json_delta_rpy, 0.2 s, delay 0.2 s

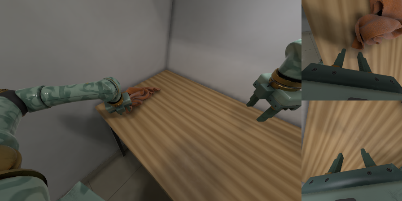R 584 -190 974, 11 -6 -99, -92 -39 -8, 55. L 479 328 827, 33 6 -94, 72 -67 20, 37. Base. Head 26 43. Camera 191 36 1264, 66 32 -68, 43 -90 0

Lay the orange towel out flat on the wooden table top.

{"left": {"position": {"x": 5.9, "y": 2.1, "z": -8.1}, "rotation": {"roll": -0.2, "pitch": 0.0, "yaw": 0.3}}}
